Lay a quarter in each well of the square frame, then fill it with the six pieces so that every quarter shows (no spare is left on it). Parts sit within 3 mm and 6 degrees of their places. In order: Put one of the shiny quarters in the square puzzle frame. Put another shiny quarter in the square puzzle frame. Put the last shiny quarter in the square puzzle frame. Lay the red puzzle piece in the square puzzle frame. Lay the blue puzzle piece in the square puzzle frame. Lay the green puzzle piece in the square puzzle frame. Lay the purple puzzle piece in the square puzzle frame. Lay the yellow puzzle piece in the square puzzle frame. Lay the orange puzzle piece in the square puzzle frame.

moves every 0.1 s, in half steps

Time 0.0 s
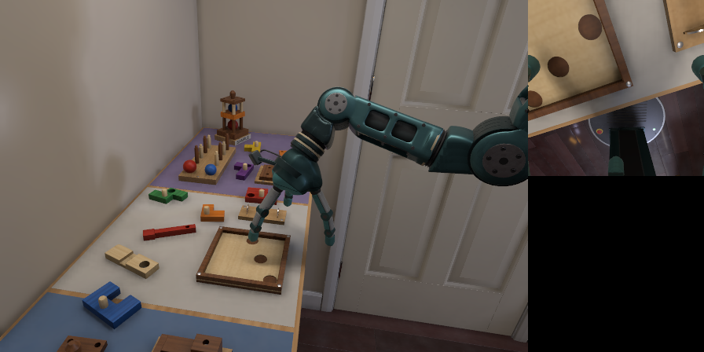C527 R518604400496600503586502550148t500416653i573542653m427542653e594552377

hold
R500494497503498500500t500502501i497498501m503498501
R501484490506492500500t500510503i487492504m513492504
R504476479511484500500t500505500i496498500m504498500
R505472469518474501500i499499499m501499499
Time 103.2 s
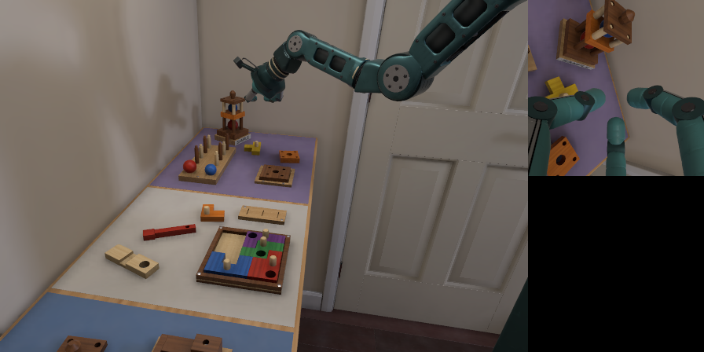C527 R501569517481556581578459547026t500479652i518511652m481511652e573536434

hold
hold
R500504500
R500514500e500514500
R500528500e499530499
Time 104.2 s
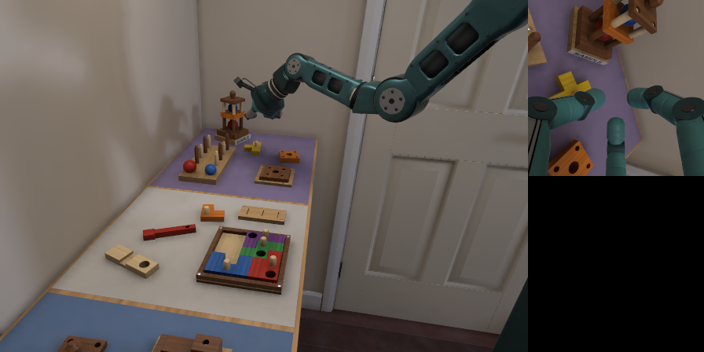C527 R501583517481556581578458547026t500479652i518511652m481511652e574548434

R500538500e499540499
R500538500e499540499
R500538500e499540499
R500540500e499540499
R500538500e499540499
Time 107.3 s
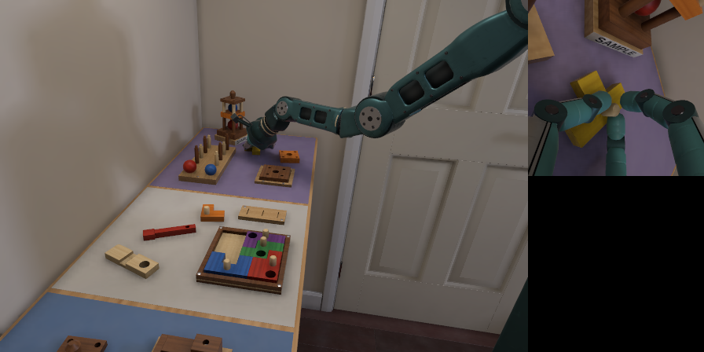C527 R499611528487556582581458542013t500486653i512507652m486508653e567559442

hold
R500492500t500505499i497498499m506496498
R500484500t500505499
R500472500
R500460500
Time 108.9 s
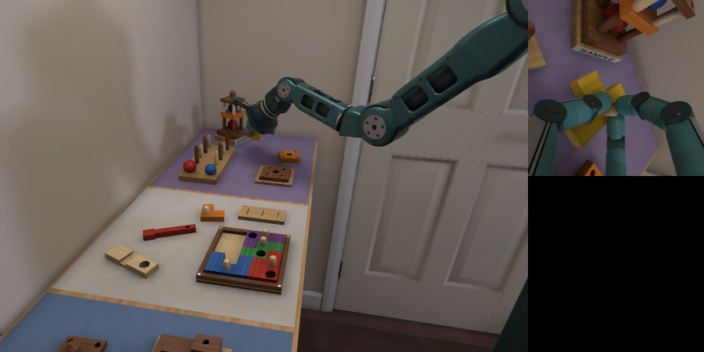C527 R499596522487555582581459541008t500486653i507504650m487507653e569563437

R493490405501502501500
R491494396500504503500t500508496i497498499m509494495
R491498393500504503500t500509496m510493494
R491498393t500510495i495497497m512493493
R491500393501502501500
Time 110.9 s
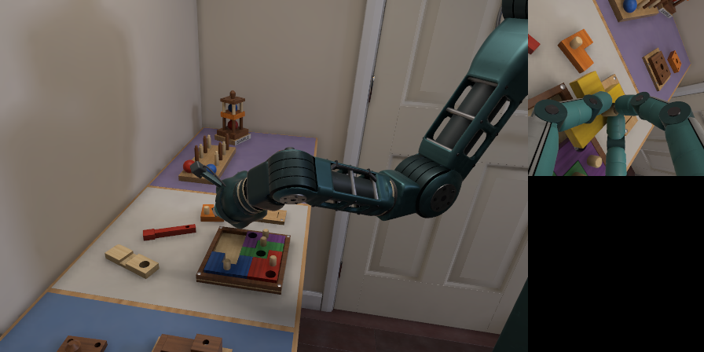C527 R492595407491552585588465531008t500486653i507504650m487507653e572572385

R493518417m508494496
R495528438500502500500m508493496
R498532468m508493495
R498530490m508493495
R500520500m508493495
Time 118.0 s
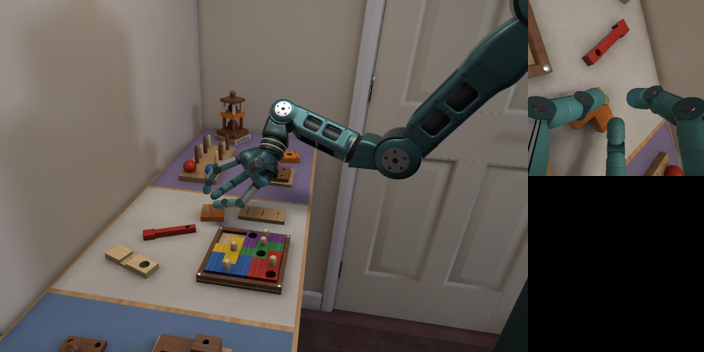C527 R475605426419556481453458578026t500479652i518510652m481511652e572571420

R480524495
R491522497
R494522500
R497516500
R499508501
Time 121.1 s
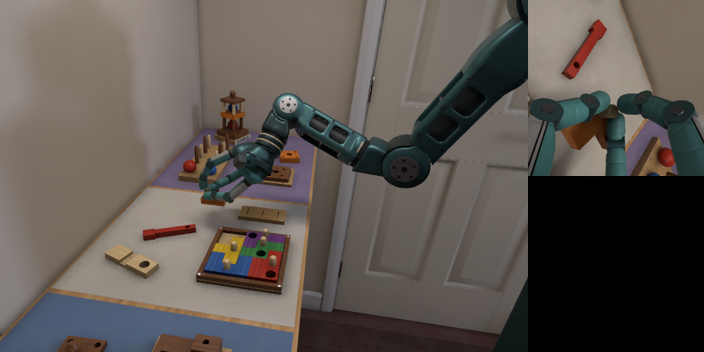C527 R474598422418557503475458587011t500484652i509505650m487507652e576575413

R516498468499566501500
R516498468499568501500
R516500468499570501500m503498498
R516500468499570501500
R515500470500568500500
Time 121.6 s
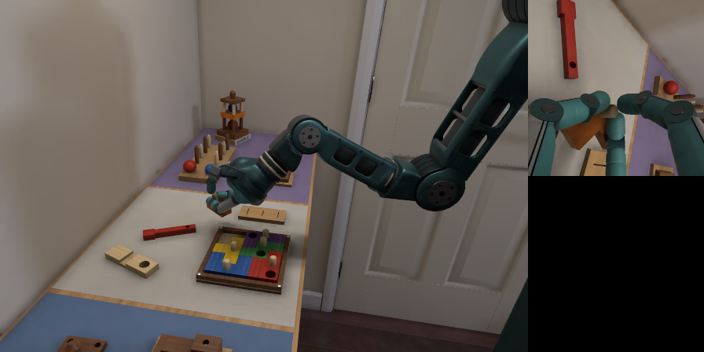C527 R479597415435556551532459585011t500484652i509505650m487507652e584579401

R513500471500568500500
R513500471499570501500
R513502471499570501500
R512504473500568500500
R511508477500560500500
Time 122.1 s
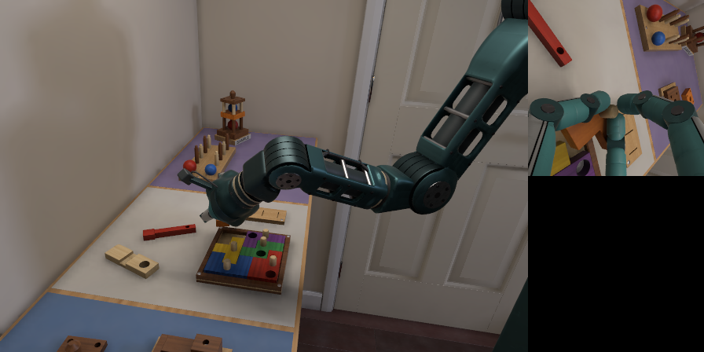C527 R483598408479556580577459549011t500485652i509505650m487507652e571572389

R508514483500546503500t500504498i499499499m505497498
R505524491499526501500t500503499i501500500m503498499
R504530498m503498499
R501520501
Ri499500500m504497498
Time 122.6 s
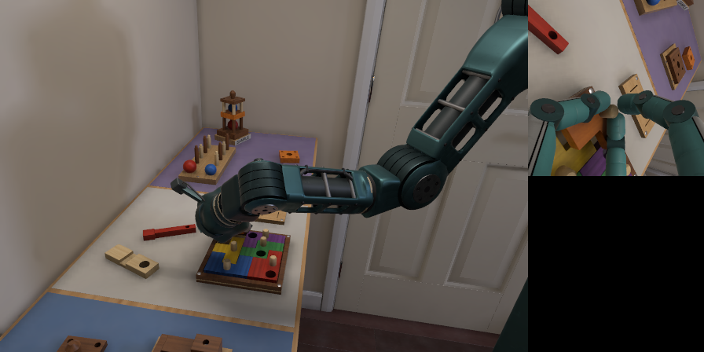C527 R485603406497556582586460531011t500485652i509505650m487507652e564568385

hold
R500500500
R500502500
R501506499503498500500
R501510499
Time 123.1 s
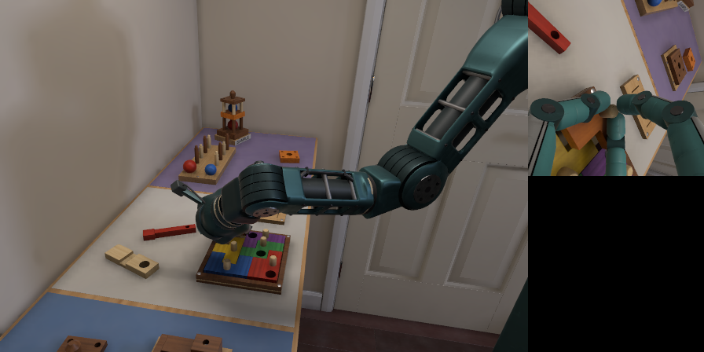C527 R485604405496556583586459531010t500485652i509505650m487507652e565568385

R501510499
R500508497500498500500
R501506496
R503506497
R503506497
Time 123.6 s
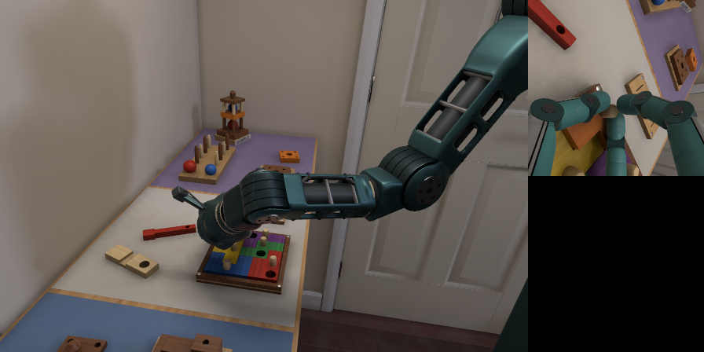C527 R485606405495555583586459532010t500485652i509505650m487507652e565569385

R503506497
R501508499
R501510499
R501510499
R501510499
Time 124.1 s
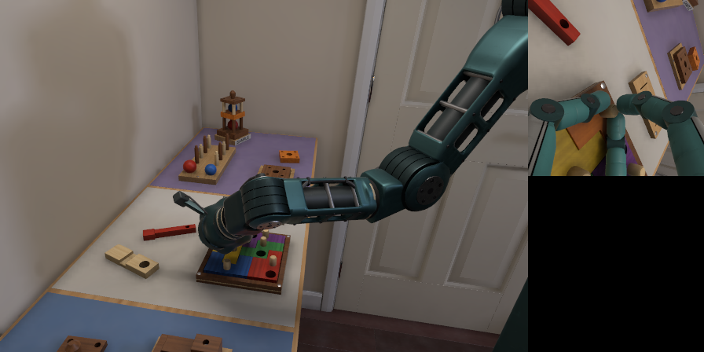C527 R486609405495555583586459532010t500484652i509505650m488507652e566569385

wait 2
Rm503498499
Rt500501500m501499500
Rt500499500m499500500
Rt500498500i501501500m499501500
Rt500498500i502501500m498501500
Rt500497500i503502500m497502500
Rt500496500i504502500m495503500
hold
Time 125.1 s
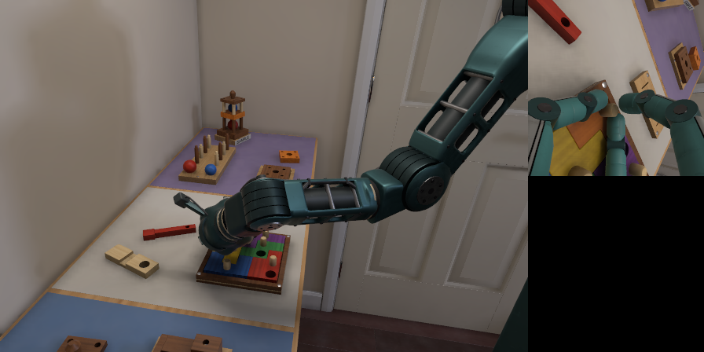C527 R486609404495555583586459532014t500482652i511506650m487508651e566569385

Rt500497500m495503501
R500502500m495503502
R500500500t500501500m494503502
R500488500
R500472500500502500500m494503502
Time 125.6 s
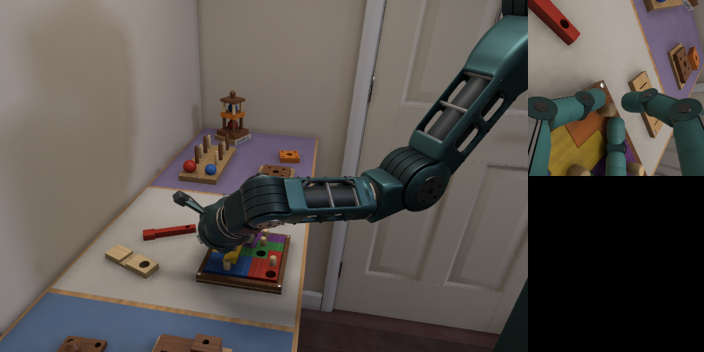C527 R486607404496556583585459532021t500480652i513508650m481511652e565569385

R500458494497504500500i501501501m499501501
R499450483493508499500t500497500i505503502m499501500
R500444467489518500500i506503502
R499440455483524501500t500497500i506503502
R499442452482524499500t500496500i506503501m498501500
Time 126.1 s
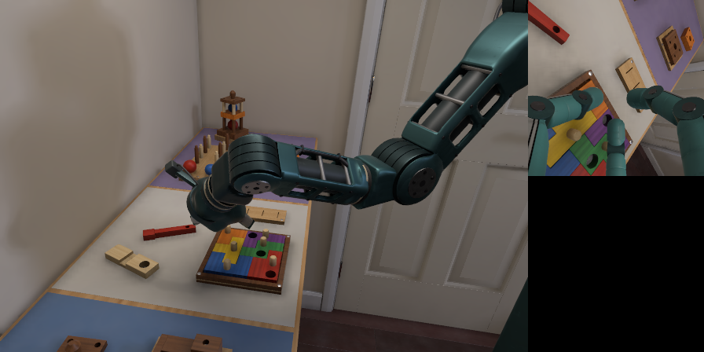C527 R486595398505563578589462525028t500477652i518510652m480512652e559564381

R500448456483522501500t500497500m498501500
R500462467487518502500t500496500i505503500m496502500
R501474479492514500500t500497500
R501486490
hold
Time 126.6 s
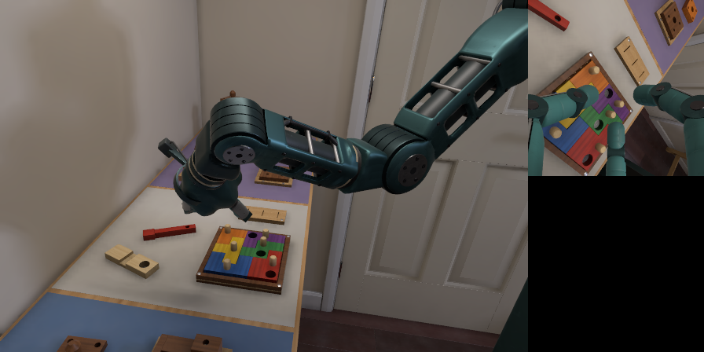C527 R487585389516570569592464516039t500472652i524514652m476514652e552556377

R500500500500500500500
hold
hold
hold
hold
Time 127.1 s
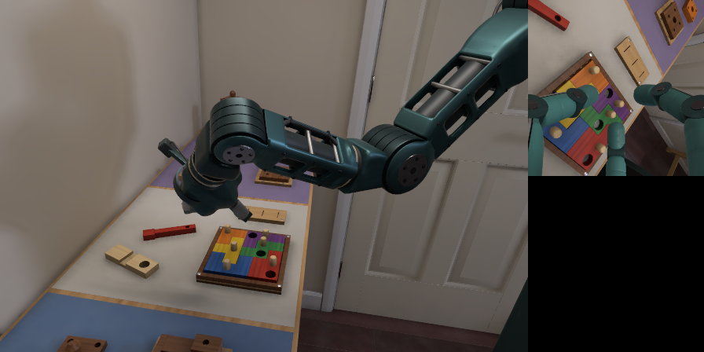C527 R487585389515571569592464516040t500472652i524514652m476514652e552556377

hold
hold
hold
hold
hold
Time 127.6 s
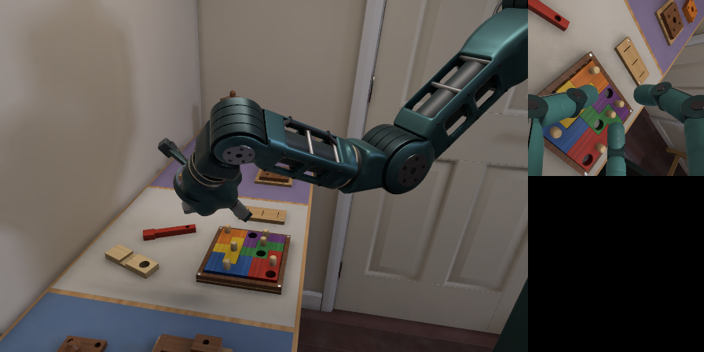C527 R487585389515571569592464516040t500472652i524514652m476514652e552556377

done
